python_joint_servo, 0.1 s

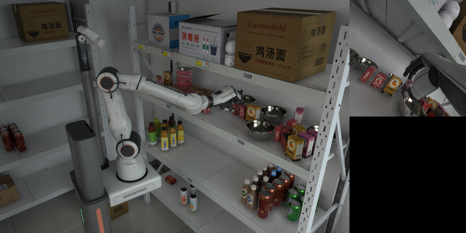R joints 30 -16 131 -47 -37 58, 627 -161 148, 74 -6 -67, 67 -3 74, 34, tips 21 39 176, 34 94 178, 9 95 177, -14 58 94, -30 56 85. Torso joints 590. Camera -386 -1224 768, 46 78 -43, 85 -52 -3
arm.servo_j([0.521, -0.279, 2.280, -0.817, -0.647, 1.011])
arm.gripper.move(0.034)
arm.move_thumb(0.021, 0.039, 0.176)
arm.move_index(0.034, 0.094, 0.178)
arm.move_middle(0.009, 0.095, 0.177)
arm.move_ring(-0.014, 0.058, 0.094)
arm.move_little(-0.030, 0.056, 0.085)
torso.move(0.590)

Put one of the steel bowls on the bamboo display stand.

arm.servo_j([0.631, -0.209, 2.218, -0.951, -0.698, 1.129])
arm.gripper.move(0.035)
arm.move_thumb(0.021, 0.038, 0.176)
arm.move_little(-0.031, 0.056, 0.084)
